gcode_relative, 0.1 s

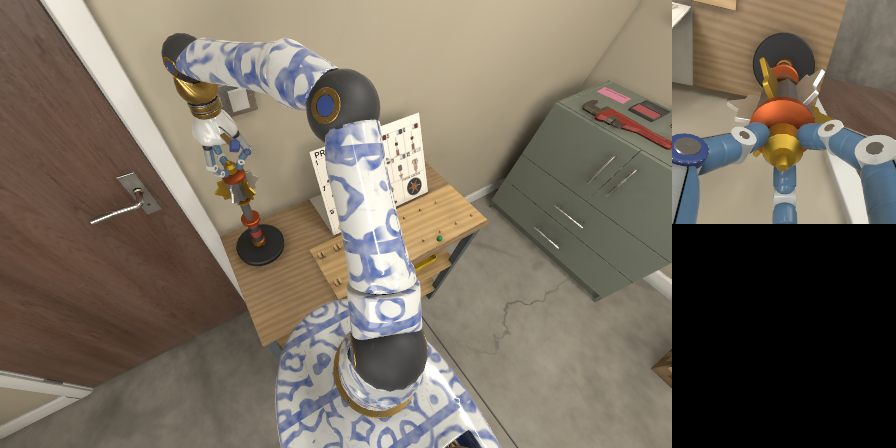R 594 89 369, 0 0 -100, 30 95 0, 24, tips 0 -21 146, 17 10 145, -16 10 145. Base. Head -29 54. Camera 5 116 867, 51 -28 -81, -48 -88 0

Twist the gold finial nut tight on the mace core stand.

G91 G1 X0.0 Y0.0 Z0.4 A0.0 B0.0 C-11.6 S9.3
